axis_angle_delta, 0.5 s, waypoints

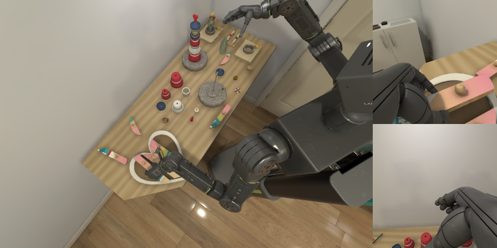R 556 -16 1268, -12 77 -62, 97 21 7, 81, tips 13 -10 103, 18 89 104, 3 90 105, -11 90 102, -24 88 86. L 257 582 894, 48 24 -85, 43 -90 -1, 17, tips 12 -19 104, 12 -59 105, 5 -37 53, -9 -36 47, -18 -35 43. Base. Camera 80 424 1792, 32 -13 -94, -45 -89 -3

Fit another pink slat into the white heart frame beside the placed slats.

right position: 0.0 0.0 0.0; rotation: 0.81 0.52 0.29 0.1
left position: -0.2 0.4 -0.7; rotation: 0.12 0.09 0.99 2.3; gripper: 0.3; thumb: 0.1 -1.0 -0.2; index: 0.2 1.1 -0.2; middle: 0.0 0.0 0.0; ring: 0.0 0.0 0.0; little: 0.0 0.0 0.0
base: 0.0 0.0 0.0
